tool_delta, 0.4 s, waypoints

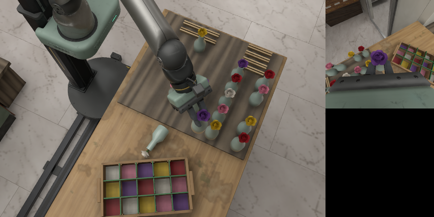R 111 827 259, 40 74 -53, -79 0 -61, 21. Base. Camera 1946, 0 94 33, 100 0 0

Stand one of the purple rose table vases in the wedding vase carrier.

R533611597498500503490 B500500500
